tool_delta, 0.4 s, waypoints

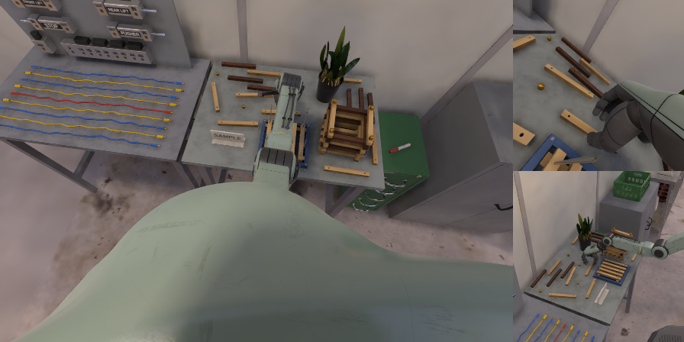R 100 810 723, 0 100 -1, 6 1 100, 36, tips 20 29 149, 31 84 150, 8 84 150, -14 48 80. Base. Camera 878, 0 90 44, 100 0 0

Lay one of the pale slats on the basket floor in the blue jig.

R498503555t500500500i500500500m500500500r501500500 B500500500
